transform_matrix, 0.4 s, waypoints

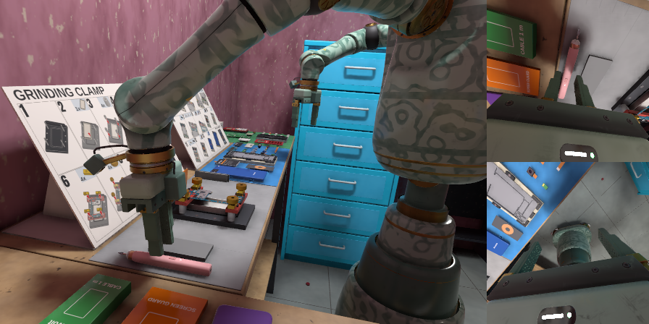R 446 -44 149, 0 0 -100, 0 -100 0, 110. L 191 707 43, -10 -6 -99, 54 -84 0, 27. Base. Camera -208 950 310, 67 -70 -27, -71 -70 7
right matrix: 1.000 0.000 -0.001 0.446 0.000 -1.000 -0.001 -0.044 -0.001 0.001 -1.000 0.149; gripper: 0.110
left matrix: 0.837 0.537 -0.103 0.191 0.534 -0.844 -0.060 0.707 -0.119 -0.004 -0.993 0.043; gripper: 0.027
base: 0.000 0.000 0.000

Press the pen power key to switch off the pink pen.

right matrix: 1.000 0.000 -0.001 0.446 0.000 -1.000 0.000 -0.044 -0.001 0.000 -1.000 0.149
left matrix: 0.834 0.535 -0.135 0.169 0.528 -0.845 -0.088 0.694 -0.162 0.002 -0.987 0.044; gripper: 0.006
